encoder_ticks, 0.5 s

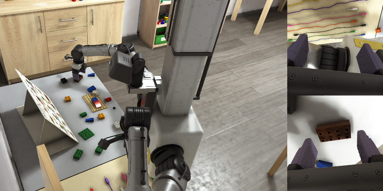R joints 83 87 -100 66 97 -74 8, 365 -755 47, 0 0 -100, -51 -86 0, 77. L joints 128 54 -63 136 149 -108 98, 199 222 427, 1 1 -100, 1 -100 -1, 94. Torso joints 201. Base. Camera 354 781 1182, -22 -74 -64, -98 19 11
2990,3042,906,2797,3153,1207,2139,77,3499,2665,1330,3595,3747,818,3164,94,201,0,0,2048

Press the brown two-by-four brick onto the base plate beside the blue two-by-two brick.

2969,3035,896,2793,3163,1236,2141,77,3499,2665,1330,3595,3747,818,3164,94,201,0,0,2048
